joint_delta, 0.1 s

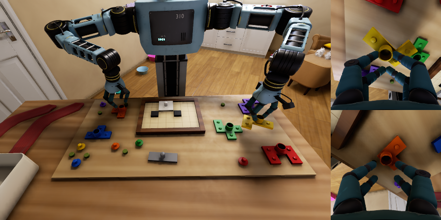R joints 72 77 -89 137 -103 89 -75, 306 -271 68, -9 -10 -99, 72 -70 0, 38, tips 19 -27 131, 19 27 131, -19 27 131, -19 -27 131. L joints 91 69 -100 105 -90 83 -37, 448 325 93, -4 -1 -100, 29 -96 0, 24, tips 19 19 130, 19 -21 131, -19 -7 127, -19 7 127. Torso joints 677. Base. Camera 881 -23 522, -74 -3 -67, 0 100 -4

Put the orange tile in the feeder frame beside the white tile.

Rt500500500i500500500m500500500r500500500 L513461485532495500342485t500490497i500516495m500502499r500498499 B500500500
